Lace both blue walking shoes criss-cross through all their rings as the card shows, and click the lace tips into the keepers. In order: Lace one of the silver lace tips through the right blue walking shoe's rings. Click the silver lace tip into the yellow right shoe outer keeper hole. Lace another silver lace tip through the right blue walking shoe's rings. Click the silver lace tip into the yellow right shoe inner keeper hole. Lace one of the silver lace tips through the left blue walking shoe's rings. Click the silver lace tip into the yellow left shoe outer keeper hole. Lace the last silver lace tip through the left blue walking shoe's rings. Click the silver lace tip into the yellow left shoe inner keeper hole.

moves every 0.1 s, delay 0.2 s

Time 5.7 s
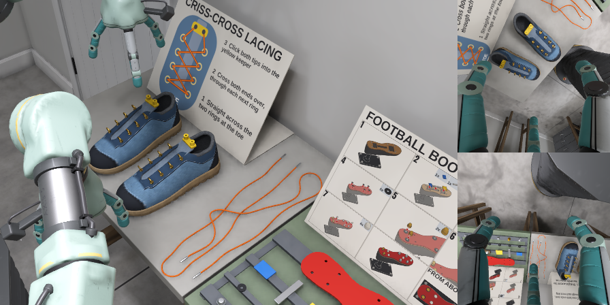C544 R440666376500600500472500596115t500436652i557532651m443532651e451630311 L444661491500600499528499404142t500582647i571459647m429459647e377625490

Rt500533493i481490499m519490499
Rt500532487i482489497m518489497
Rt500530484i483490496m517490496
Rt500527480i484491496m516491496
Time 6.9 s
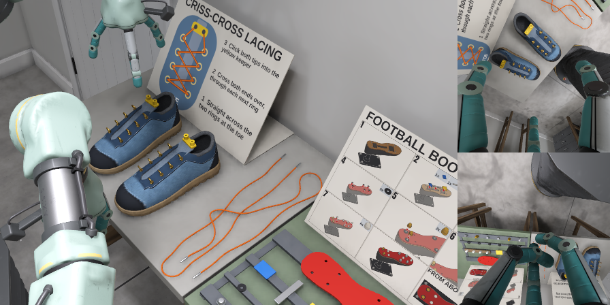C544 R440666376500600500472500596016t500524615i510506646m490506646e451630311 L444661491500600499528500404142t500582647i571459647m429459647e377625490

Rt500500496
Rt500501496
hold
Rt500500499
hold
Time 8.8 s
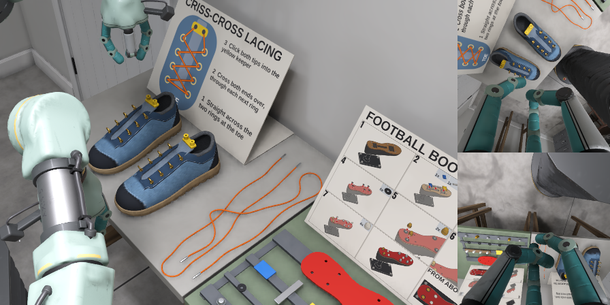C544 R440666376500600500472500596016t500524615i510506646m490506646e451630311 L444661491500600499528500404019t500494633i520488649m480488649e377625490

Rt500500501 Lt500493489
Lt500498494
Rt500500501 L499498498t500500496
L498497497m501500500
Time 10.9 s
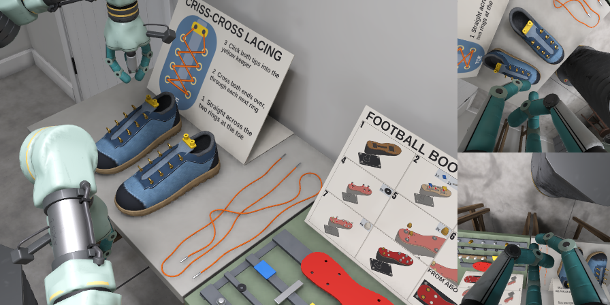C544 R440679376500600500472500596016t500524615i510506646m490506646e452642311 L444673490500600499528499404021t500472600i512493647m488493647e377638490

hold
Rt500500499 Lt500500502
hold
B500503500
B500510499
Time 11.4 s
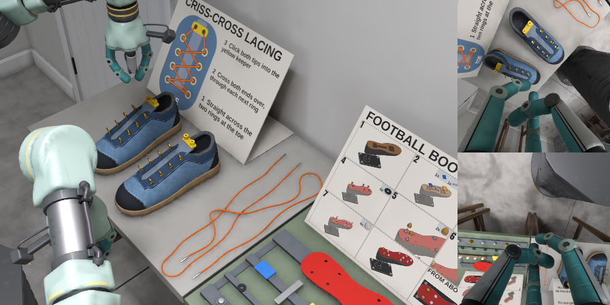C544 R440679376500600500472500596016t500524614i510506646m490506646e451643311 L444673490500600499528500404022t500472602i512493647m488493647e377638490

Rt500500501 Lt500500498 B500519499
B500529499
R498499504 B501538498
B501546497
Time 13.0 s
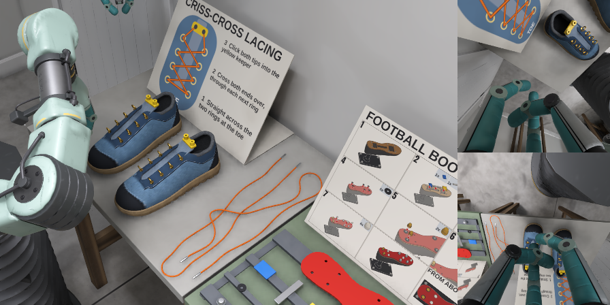C544 R420679449500600500475500597016t500524614i510506646m490506646e430643380 L427674563500600499525499403021t500472601i512493647m488493647e361638562

Rt500500501 B501522499
B500512499
hold
Lt500500498
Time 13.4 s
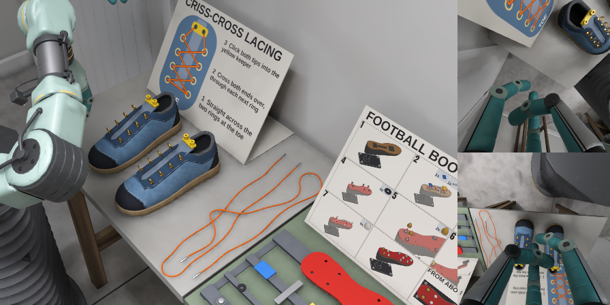C544 R417679461500600499475500597016t500524615i510506646m490506646e427643393 L425674575500600499525499403022t500472603i512493647m488493647e359638575

Rt500500499
hold
hold
Lt500500501
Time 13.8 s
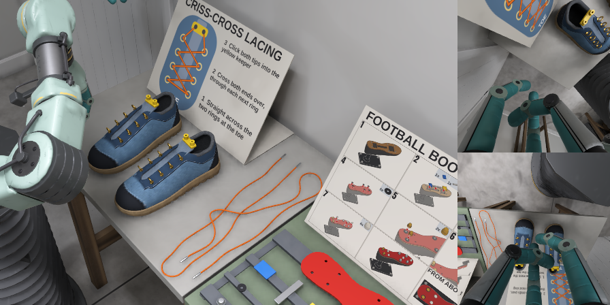C544 R417679459500600500475500597016t500524615i510506646m490506646e426643394 L425673573500600500524500403022t500472601i512493647m488493647e358638576

Rt500500501
Lt500500501
hold
hold
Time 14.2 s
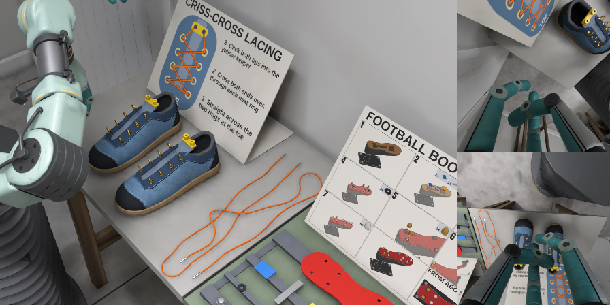C544 R417679460500600500475500597016t500524615i510506646m490506646e426643395 L425674575500600499525499403022t500472602i512493647m488493647e358638576

Rt500500499 Lt500500499
Lt500500498
Lt500500499
R501499497500501500500 L499499497500501500500
R505500495499503501500t500500501 L499500494499502500500t500500501
R513503492498508502500 L499502487498505500500t500500501
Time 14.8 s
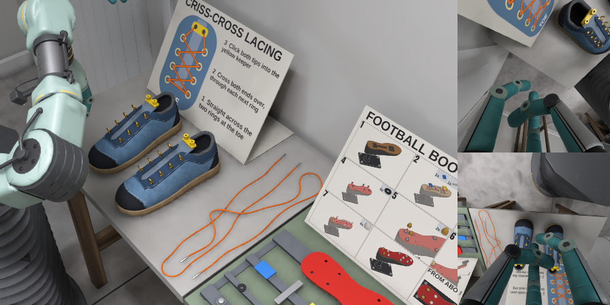C544 R417679460500600500475500597016t500524614i510506646m490506646e426643395 L425674574500600499525499403022t500472601i512493647m488493647e358638576

R522509487496513503500 L500505480497509501500t500500502
R533518482494519504500 L501510470495515501500t500500501
R542527477492524506500t500500499 L502515461493519501500
R548536474491527506500 L502519454491523501500
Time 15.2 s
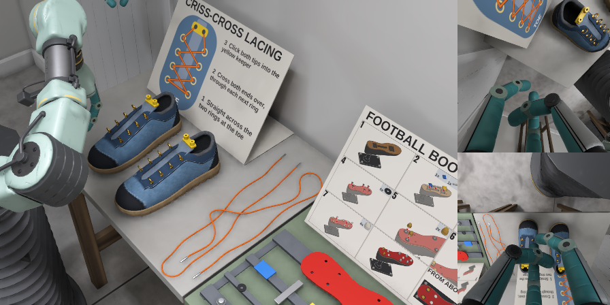C544 R421680458498600498482502598016t500524615i510506646m490506646e427643393 L425674571500600498520498402022t500472602i512493647m488493647e359638576

R551543472490528505500 L502523450490524500500t500500499
R551548472490527504500 L501526447490524500500t500500498
R550550472490526503500t500500501 L501528447490523499500
R550552473489524503500 L501529446490523499500
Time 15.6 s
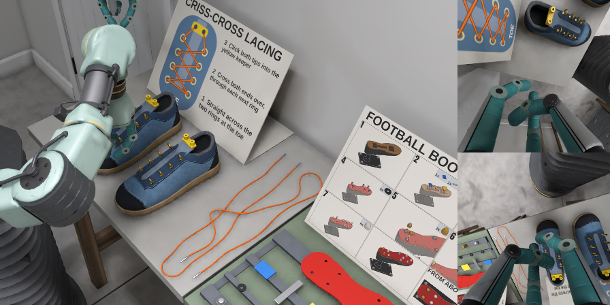C544 R438693449488599489514513598016t500524614i510506646m490506646e429649389 L426682555496599488492488401022t500472602i512493647m488493647e362642577

R549552473489524502500 L501529447490522498500t500500501
R549552474488524502500t500500499 L502529447490522498500t500500502
R547550474488524501500 L502528447490522497500
R544547476487523501500 L502527447489523496500
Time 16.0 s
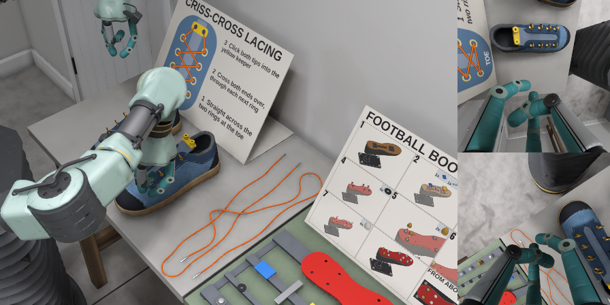C544 R454711440479596482541526588016t500524615i510506646m490506646e432658389 L427692538493598479467478408022t500472601i512493647m488493647e367650578

R540542478488521500500t500500501 L501525448489523496500
R534534482489517500500 L501522452489521496500t500500498
R526525486492513499500 L501518458490518496500
R519517490495508499500 L500513467492514497500
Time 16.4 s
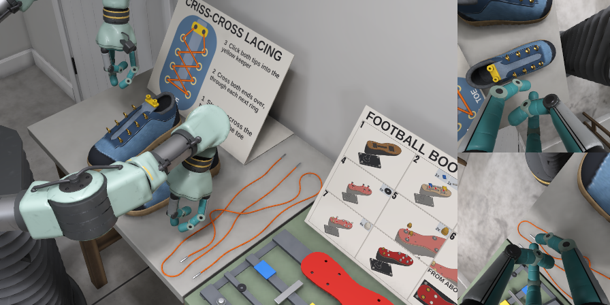C544 R469726432471592475561538570016t500524614i510506646m490506646e435666396 L427701520490595470443470423022t500472602i512493647m488493647e374658576

R511510493497504499500 L500508477495509498500
R506505495t500500499 L499504486497505499500t500500501
L499501492499502499500
Lt500500502
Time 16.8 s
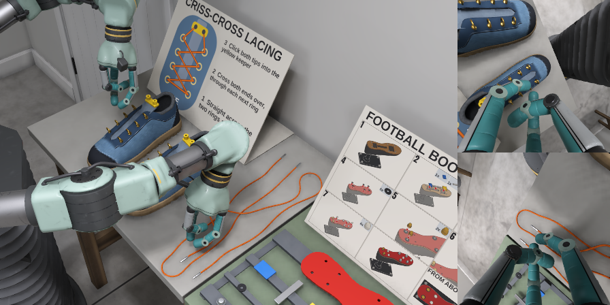C544 R476732428468591472567542561016t500524615i510506646m490506646e436672404 L428706509488592464432466436022t500472600i512493647m488493647e380664573

hold
hold
hold
Lt500500498
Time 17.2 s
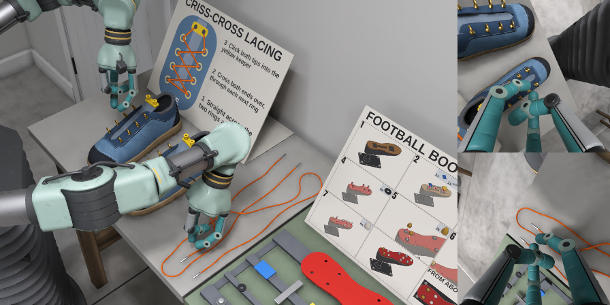C544 R476733428469591471567542561016t500524614i510506646m490506646e436672405 L428706508488592463431466437022t500472602i512493647m488493647e380664572

hold
R498499500 L499499501
hold
R497499500 Lt500500501
Rt500500501
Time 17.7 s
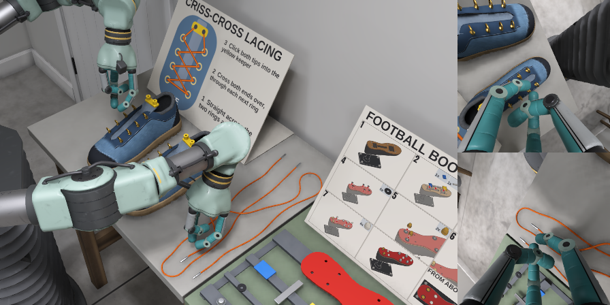C544 R476733428469591471567542561016t500524614i510506646m490506646e436672405 L428706508488592463431466437022t500472601i512493647m488493647e380664573

Lt500500502
Lt500500501
hold
hold
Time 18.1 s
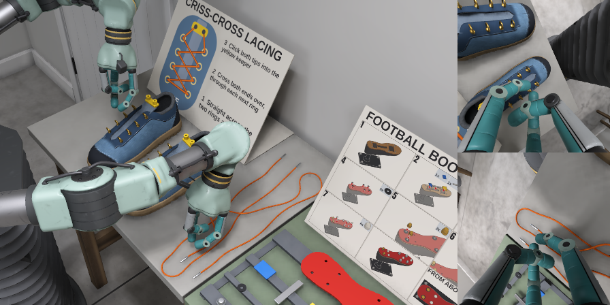C544 R476733428469591471567542561016t500524615i510506646m490506646e436672405 L428706509488592463431466436022t500472602i512493647m488493647e380664573

R496502498500501500500t500500499 Lt500500499
R493507497 Lt500500498
R490513495
R488517494
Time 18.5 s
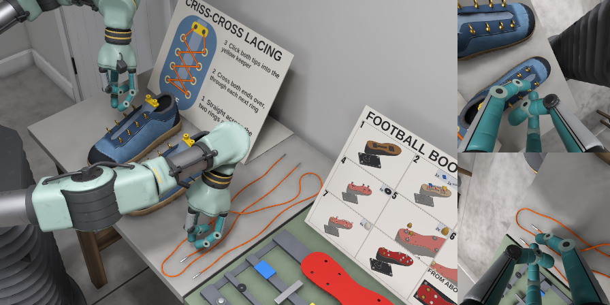C544 R476733428469591471567542561016t500524615i510506646m490506646e436672405 L428706509488592463431466436022t500472602i512493647m488493647e380664573

R489516494 Lt500500501
R491513496
R493510497 Lt500500502
R495508498 Lt500500501
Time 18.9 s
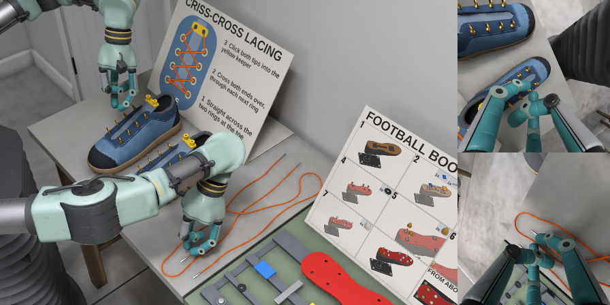C544 R473738427469591472568542560016t500524614i510506646m490506646e436675400 L428706509488592463431466436022t500472601i512493647m488493647e380664573

R497506499
R498504499 Lt500500498
R498502499
hold
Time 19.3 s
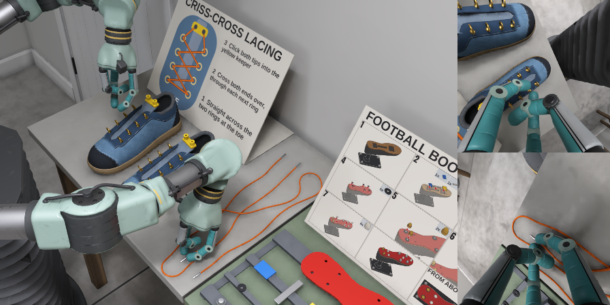C544 R472741426469591472568542560016t500524614i510506646m490506646e436677398 L428706509488592463431466436022t500472602i512493647m488493647e380664573

Ri501501501m499501501
Lt500500501
Ri502502502m498502502
Rt500500499i503502502 Lt500500502
Rt500500498i490495496m510495496
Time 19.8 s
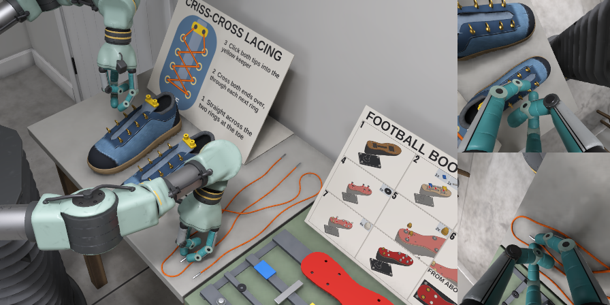C544 R472742426469591472568542560015t500524614i509505646m490505646e436678397 L428706509488592463431466436022t500471601i512493647m488493647e380664573

Ri489494495m511494495
hold
Rt500500501m508497496 Lt500500498
Rt500500502
Rt500500501
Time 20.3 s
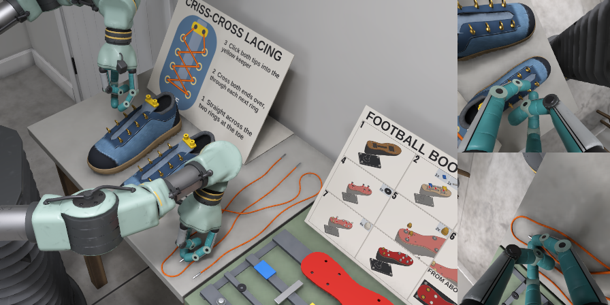C544 R472742426469591472568542560008t500524612i505501645m495501645e436678397 L428706509488592463431466436022t500472603i512493647m488493647e380664573

Rt500500498
Lt500500501
hold
Lt500500502
Lt500500501
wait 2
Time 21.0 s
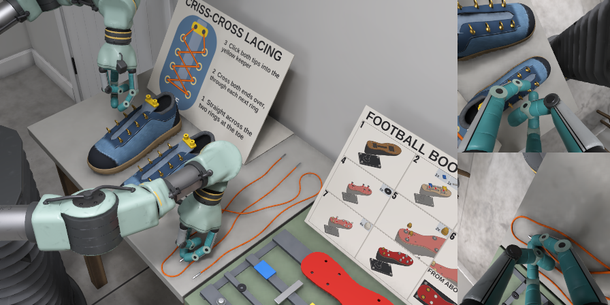C544 R472742426468591472568542560007t500524611i505501645m495501645e436678397 L428706509488592463431466436022t500471602i512493647m488493647e380664573

Lt500500499
Lt500501498
R499498500
R498496499501500500500
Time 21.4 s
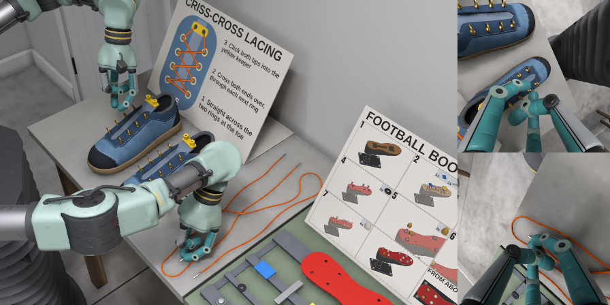C544 R472742426469591472568542560007t500524611i505501645m495501645e436678397 L428706509488592463431466436022t500471602i512493647m488493647e380664573

R496491499502498500500 L499498499t500500501
R493485499504495501500
R490481498507488502500 L500497498t500499502
R487478498510482502500
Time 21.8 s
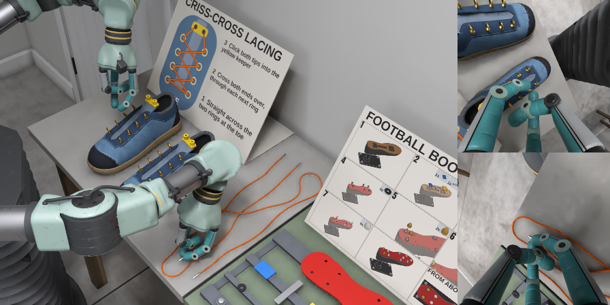C544 R471741426469591472567542561007t500524611i505501645m495501645e436677397 L428706509488592463431466436021t500472601i512493647m488493647e380664573

R485479497514475502500 L500498498
R484480498517470503500 L500499498
R485483498518467503500 L501499498t500500499
R486485498518466502500 L501499498t500501498
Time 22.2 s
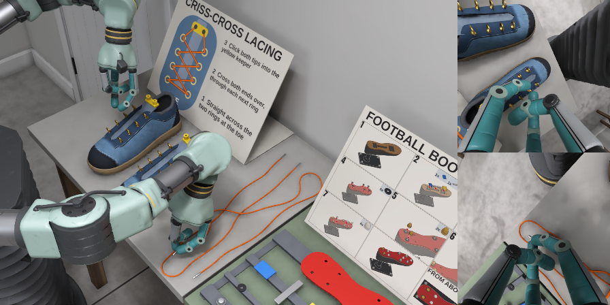C544 R468735426471593476555536576007t500524611i505501645m495501645e435673389 L428706508488592463431466437022t500471603i512493647m488493647e380664572

R487487499518465501500 L501499498
R487488500518465500500 L501500498
R486489500517465499500 L501500498t500500501
R485490501516465498500 L501500498
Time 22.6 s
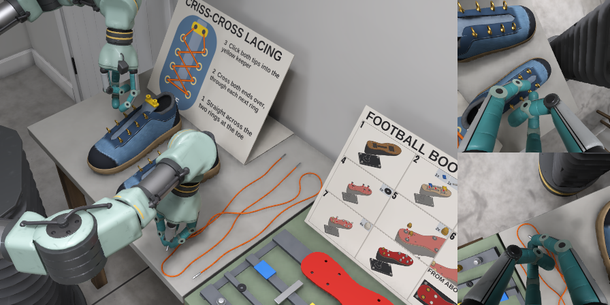C544 R463730426477597487515516598007t500524611i505501645m495501645e433670379 L429706507488592463431466436021t500472601i512493647m488493647e381664572

R485491502515465497500 L501500498
R484492503515464496500 L501501497
R484492503515464495500 L501501497
R484493504514464494500 L501501497t500500499
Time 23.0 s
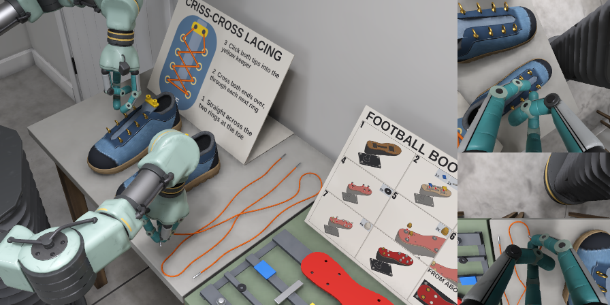C544 R459727426483599497475498597007t500524611i505501645m495501645e430670370 L429706507488592463431466436021t500472602i512493647m488493647e382664571

R484494504513464493500 L501501498t500500498
R483495505513464492500 L501501498t500500499
R483496505512464491500 L501502498
R483497506512464490500 L501502498t500500501
